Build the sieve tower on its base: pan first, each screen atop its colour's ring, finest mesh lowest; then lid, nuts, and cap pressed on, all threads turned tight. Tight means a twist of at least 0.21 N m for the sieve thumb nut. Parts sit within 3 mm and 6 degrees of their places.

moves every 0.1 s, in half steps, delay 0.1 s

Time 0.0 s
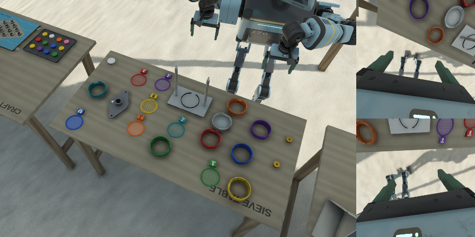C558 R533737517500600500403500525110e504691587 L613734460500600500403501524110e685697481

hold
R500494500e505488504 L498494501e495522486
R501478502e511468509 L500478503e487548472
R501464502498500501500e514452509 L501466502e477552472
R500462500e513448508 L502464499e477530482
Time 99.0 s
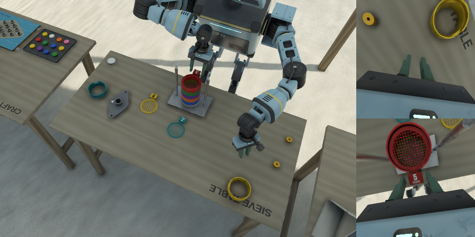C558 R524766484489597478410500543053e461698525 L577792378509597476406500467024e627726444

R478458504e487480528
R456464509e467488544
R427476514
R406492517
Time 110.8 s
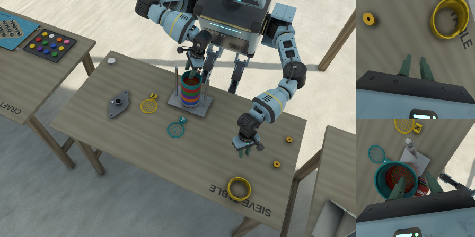C558 R513764480475597494472499596053e464695524 L577792378509597476406500467024e627726444

R495452498e500476515
R483442497e496472524
R455440494
R429446489
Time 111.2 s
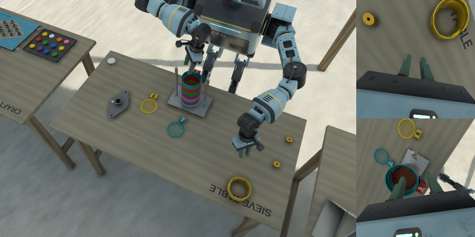C558 R510753479475597493472500596053e464691528 L577792378509597476406500467024e627726444

R408462488
R399478492
R405496500e458514546
R415506507e463514544
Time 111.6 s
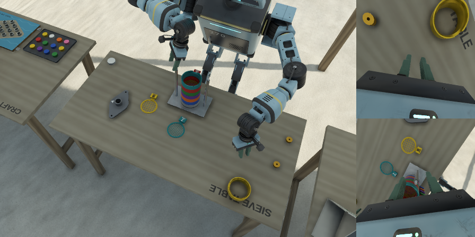C558 R490746477476597493472500596053e455692537 L577792378509597476406500467024e627726444

R437510507
R458510504
R479506503
R494502501
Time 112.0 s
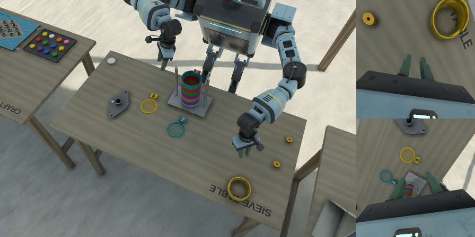C558 R478748478476597493472500596053e448695544 L577792378509597476406500467024e627726444

hold
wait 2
B501500500
B508500500
B522500500
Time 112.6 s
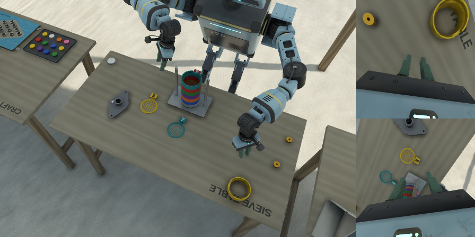C558 R478747478475597493472500596053e448695545 L577791378509597476406500467024e627726443

B536501500
B548501501
B555501501
B558501501
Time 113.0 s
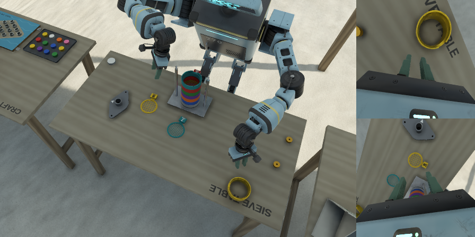C558 R471748462475597493472500596053e442695532 L570791362509597476406500467024e622726431

B556500500
B549500500
B540501500
B526501501
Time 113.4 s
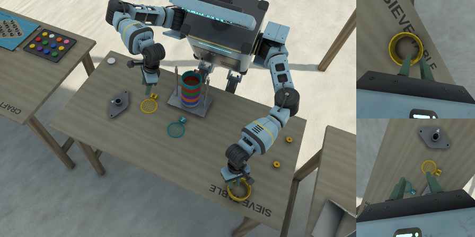C558 R461748440476597494472499596053e432695509 L560792340509597476406500467024e612726408

B511500501
hold
hold
hold
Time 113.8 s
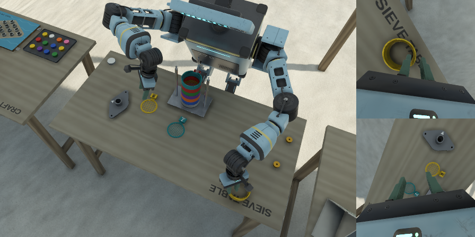C558 R460748436475597493472500596053e429695502 L559791337509597476406500466024e609726402

hold
hold
hold
hold
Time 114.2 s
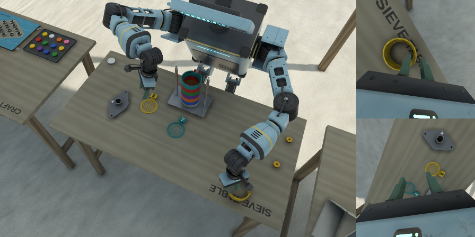C558 R460748436475597493472500596053e429695503 L559792336509597476406500466024e609726402

R506508499500492500500 L500510500
R514516498500480500500 L500520500
R523524498501466497500 L498522501
R528530498503456497500 L498520501
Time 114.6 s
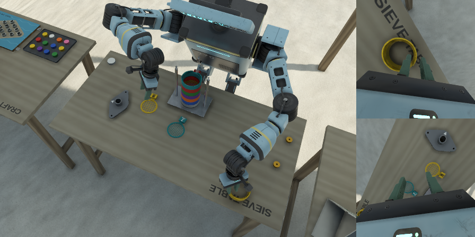C558 R462750436476597491462500593053e429696502 L559794336509597476406500466024e609727402

R529532500503448497500
R530530499501444497500e492516502
R530528497501442497500e492516502
R528528498503442497500e493520499 L503500501
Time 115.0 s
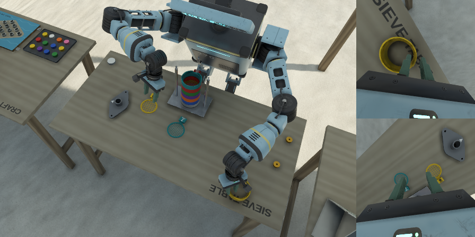C558 R468757436484597484429500570053e427700502 L559796337509597476406500466024e609728402

R526528499505442497500e491520500
R524526500504442498500e494522496 L500500500
R524524500504442498500e494520496
R525524502504442498500e496520495
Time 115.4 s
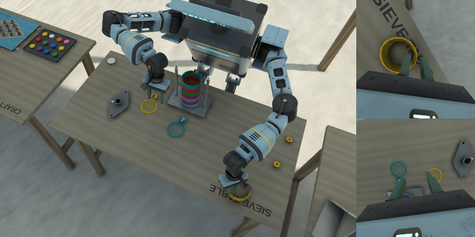C558 R474762436493598482405499532053e426705502 L559796337509597476406500466024e609728402

R522522501504442498500e497518495
R522524501504442500500e498518492
R521522502504442500500e498516492
R521522502504442500500
